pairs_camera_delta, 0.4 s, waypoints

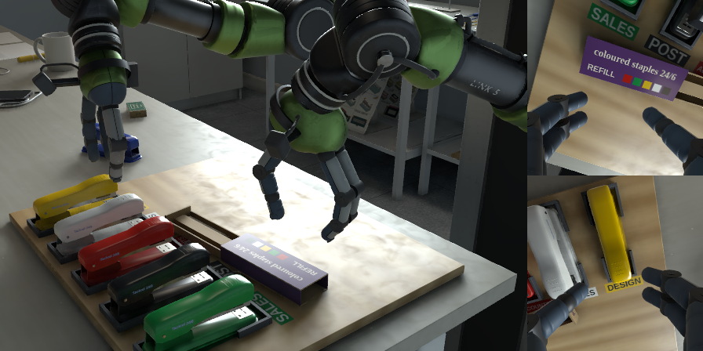R -214 -22 846, -4 90 42, -46 -39 79, 56, tips 0 -37 145, 12 36 147, -12 36 146. L 48 47 714, 0 91 41, -84 -22 50, 58, tips 0 38 146, 12 -37 147, -12 -37 147. Camera 1160, -1 -92 -40

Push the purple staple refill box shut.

R: position x=+74 y=+3 z=+10 rotation rx=-1.7 ry=+31.4 rz=+11.7 grip=+2 thumb thumb_x=+0 thumb_y=+0 thumb_z=+0 index index_x=+0 index_y=+1 index_z=+0 middle middle_x=+0 middle_y=+1 middle_z=+0 | L: position x=+1 y=+23 z=-27 rotation rx=-0.7 ry=-15.7 rz=-7.0 grip=+1 thumb thumb_x=+0 thumb_y=+0 thumb_z=+0 index index_x=+0 index_y=+0 index_z=+0 middle middle_x=+0 middle_y=+0 middle_z=+0
